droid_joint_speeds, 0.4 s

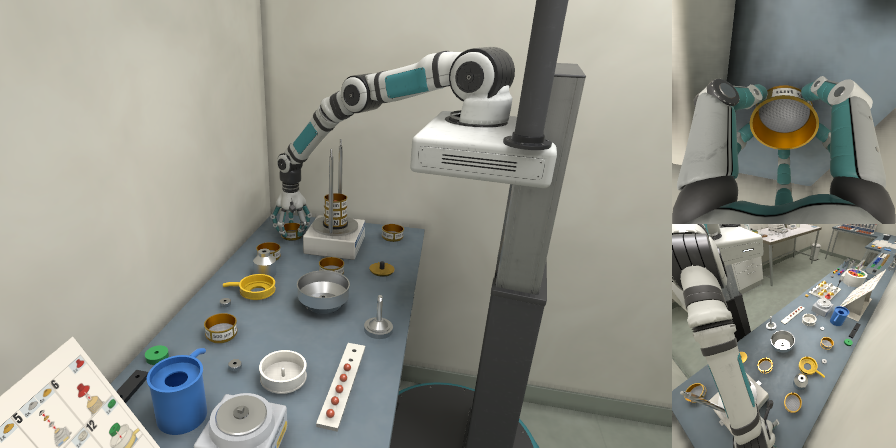R joints 20 96 40 0 44 5, 680 -219 32, 0 0 -100, 91 -41 0, 76, tips 0 -45 147, 44 -14 147, 28 38 147, -27 38 147, -44 -14 147. Torso joints 918. Base. Camera -49 1170 749, 34 -85 -41, -93 -38 1

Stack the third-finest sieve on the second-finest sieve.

[0.00, -0.05, 0.07, 0.00, -0.02, 0.00, 0.62, 0.000, 0.023, -0.009, -0.034, 0.011, -0.012, -0.020, -0.029, -0.011, 0.021, -0.029, -0.011, 0.035, 0.010, -0.011, 0.000, 0.000, 0.000, 0.000]
